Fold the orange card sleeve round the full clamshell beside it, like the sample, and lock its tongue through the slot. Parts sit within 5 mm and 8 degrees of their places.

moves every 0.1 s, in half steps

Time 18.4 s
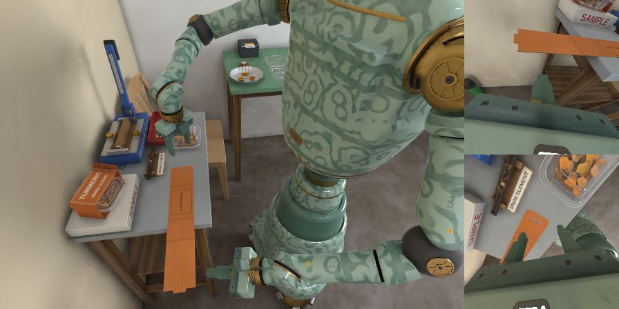C545 R455643402500600501562500578060e474572470 L481677312411543512514500599000e591615300

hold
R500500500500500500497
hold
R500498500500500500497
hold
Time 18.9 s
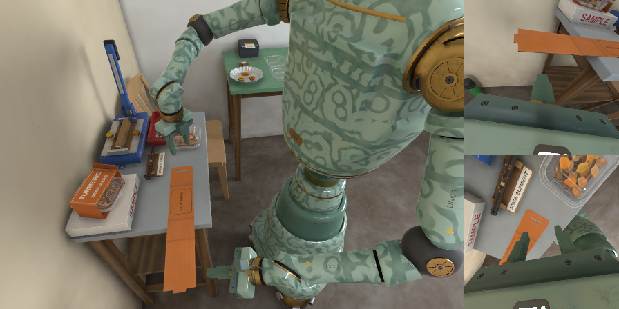C545 R455643402500600501562499578051e474572470 L481677312411543512514500599000e591615300

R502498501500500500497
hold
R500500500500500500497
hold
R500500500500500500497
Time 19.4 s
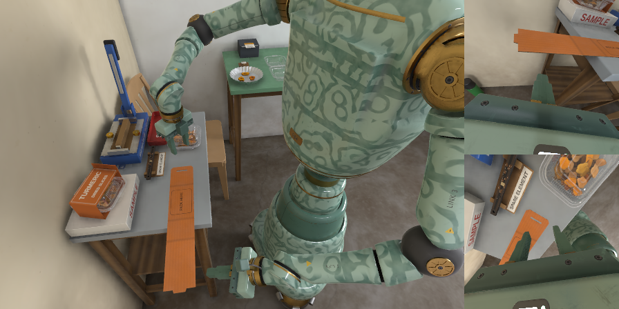C545 R455643402500600501562499578045e474572470 L481677312411543512514500599000e591615300

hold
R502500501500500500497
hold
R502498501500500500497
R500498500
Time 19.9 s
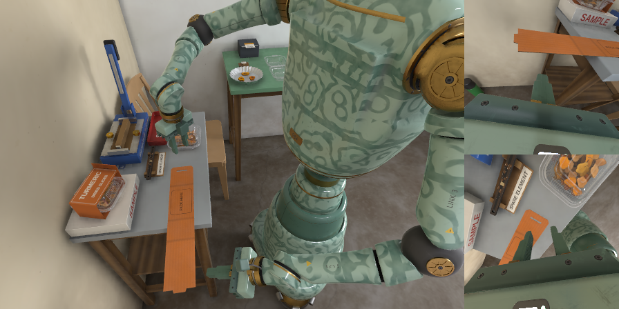C545 R455643402500600501562499578036e474572470 L481677312411543512514500599000e591615300

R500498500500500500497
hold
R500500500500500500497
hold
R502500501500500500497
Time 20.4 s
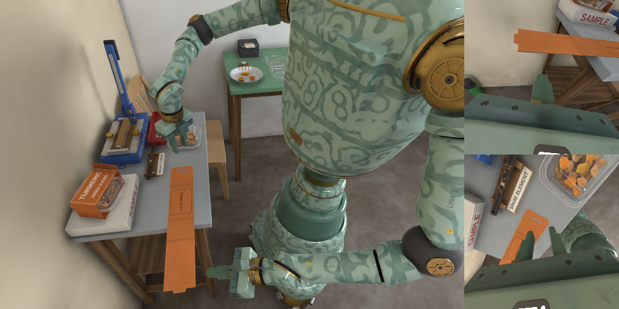C545 R455643402500600501562499578030e474572470 L481677312411543512514500599000e591615300

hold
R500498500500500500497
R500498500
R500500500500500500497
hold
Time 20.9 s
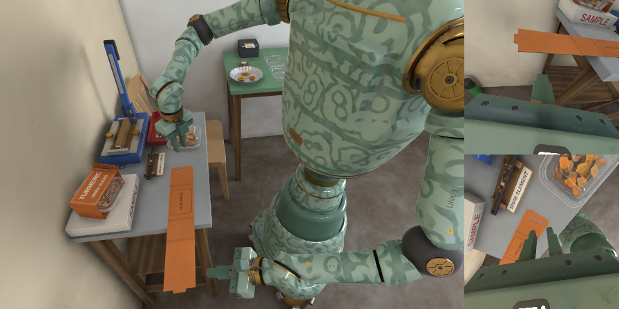C545 R455643402500600501562499578021e474572470 L481677312411543512514500599000e591615300

R502500501500500500497
R501498503499500502540
R499500521500488500540
R498504546500470500540
R494510577500450500540
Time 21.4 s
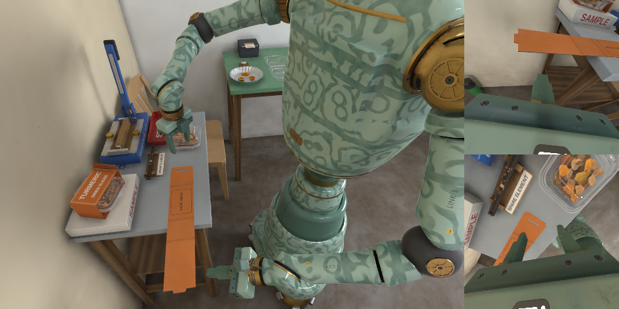C545 R454644407500600501555499584075e475571474 L481677312411543512514500599000e591615300

R493512602498434499535
R495512609499430497500
R493512602500436500500
R494508577500450500500
R497506552500466500500
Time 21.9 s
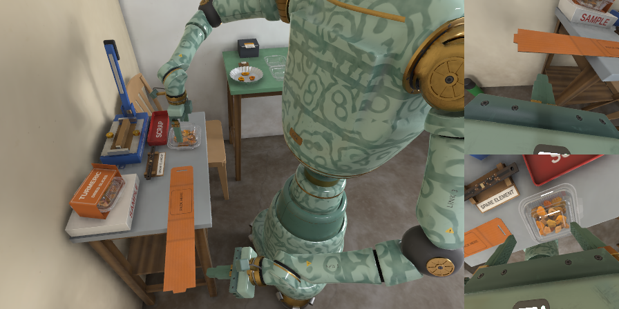C545 R453647432500600500502500600110e483564492 L481677312411543512514500599000e591615300

R499502525501482498500
R500500511
hold
hold
hold
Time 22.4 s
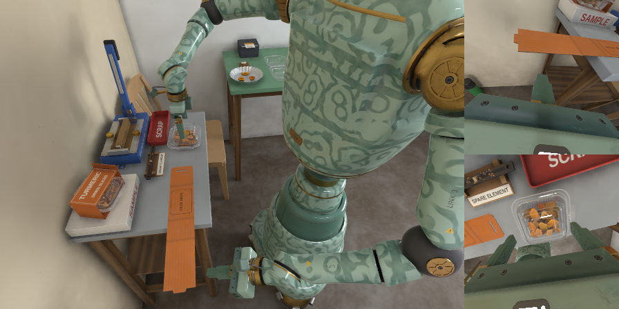C545 R452648435501600500494500600110e484563494 L481677312411543512514500599000e591615300

R499514508501502503500
R499530515
R499532513
R500524504
R500514500
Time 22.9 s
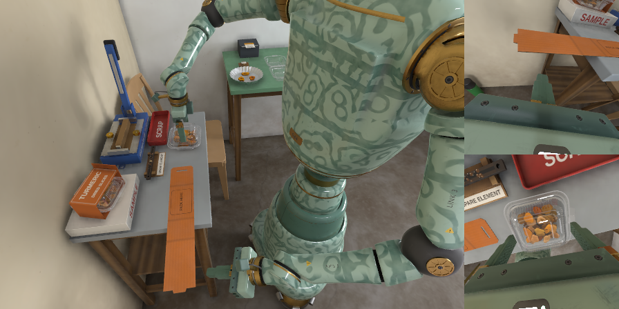C545 R452654437500600500495500600110e484566494 L481677312411543512514500599000e591615300

hold
R500502500
R500500500500500500483
hold
hold
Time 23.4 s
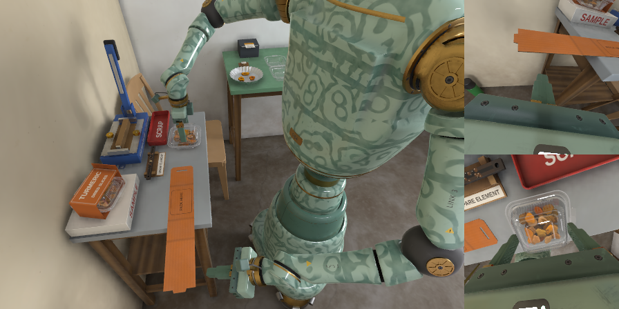C545 R452654437500600501495499600097e484566493 L481677312411543512514500599000e591615300

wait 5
R502498501
hold
hold
hold
R501478498500502500500 L500502500
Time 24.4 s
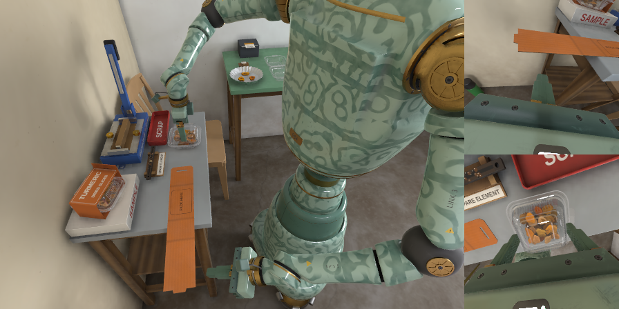C545 R452654437500600500495500600094e484566493 L481677312411543512514500599000e591615300

R501456492500506500500 L500502500501500503500
R503442469500518500500
R504444444500534500500
R507466415500552500500
R507492396500564500500
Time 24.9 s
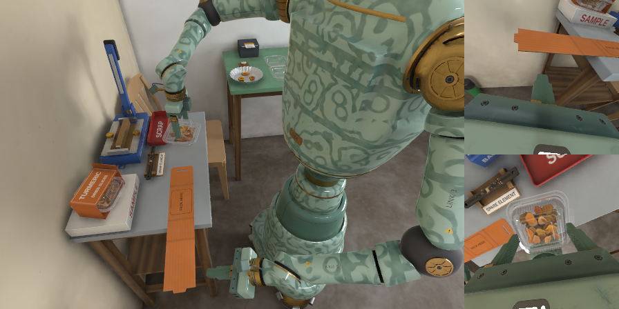C545 R453643426500600500518500598094e481564489 L481677312410542512514500599000e591615300

R509506386500570500500
R508508383497572501500
R507508385497570501500
R508508388499570502500
R508508388499570502500
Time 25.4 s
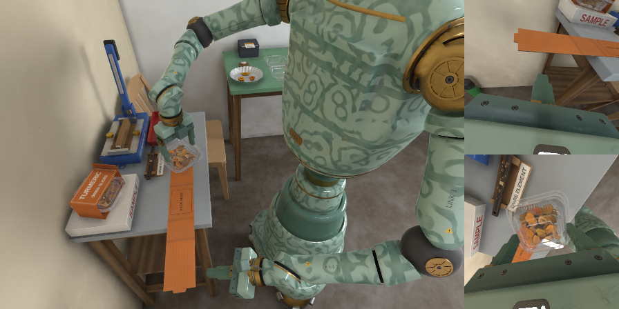C545 R455645396500600501574500568094e473574465 L481678312410542512514500599000e591615300

R508506388499570502500
R508506394497566501500
R508506407497558501500
R505504431499544502500e505506431
R502502456499528502500e500494455
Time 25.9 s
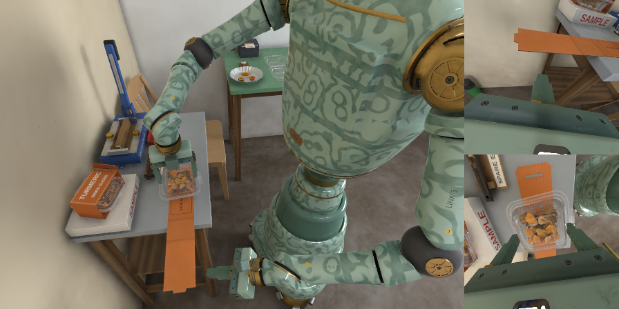C545 R457647371500600501598500519094e474580440 L481678312410542513514500599000e591615300

R500500478499514502500e498490478
Re497490492
R501498498
R500498500498500499500
hold
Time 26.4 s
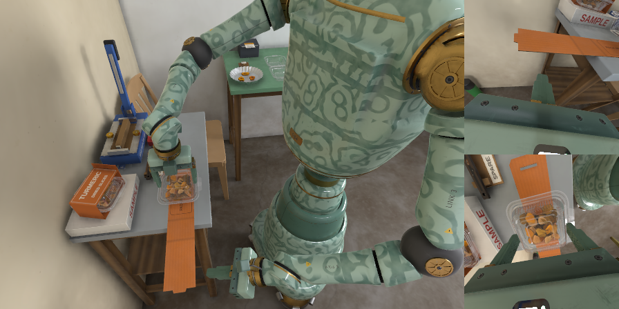C545 R457647368499600500599501512094e473578437 L481678312410542513514500599000e591615300

hold
R502500501
hold
hold
hold
R501512485
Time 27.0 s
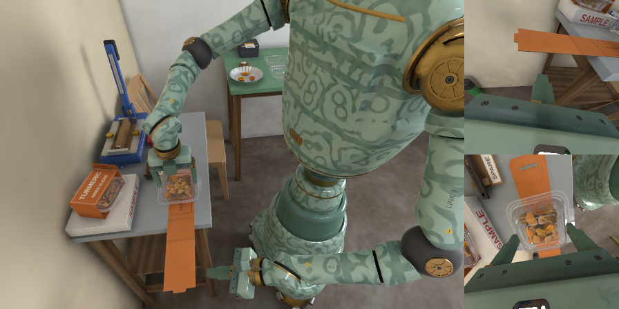C545 R457647368500600500599501512094e473578438 L481678312410542513514500599000e591615300

R502524473
R502528477
R501524492 L498500499
R500520500500502500500 L483498500
R500516500 L462492498
